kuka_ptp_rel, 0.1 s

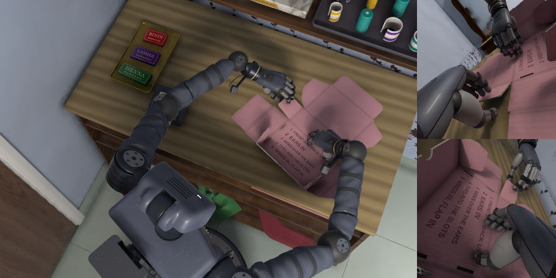R joints 67 19 -69 56 96 -66 -59, 627 -50 17, 1 1 -100, 9 100 1, 52, tips 15 17 123, 21 85 125, 4 85 125, -12 86 122, -27 88 109. L joints 53 30 -42 51 112 -61 -78, 675 176 31, 19 -43 -88, -34 81 -47, 31, tips 15 -24 124, 21 -70 125, 4 -70 125, -12 -71 122, -28 -73 109. Torso joints 620. Base. Camera -53 -334 1749, 23 31 -92, 74 -67 -4

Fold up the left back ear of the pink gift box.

R: GRIP(60.7)
L: GRIP(31.4)
